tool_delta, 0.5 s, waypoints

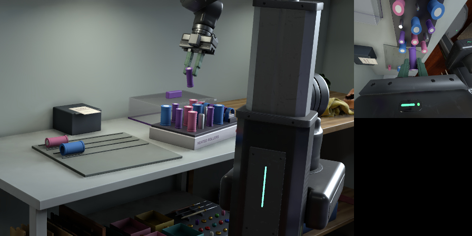R 61 293 1864, -22 88 -41, 88 0 -47, 21. Base. Camera 514, 1 23 97, 100 -6 0

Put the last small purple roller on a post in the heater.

R590524483493467491479 B500500500
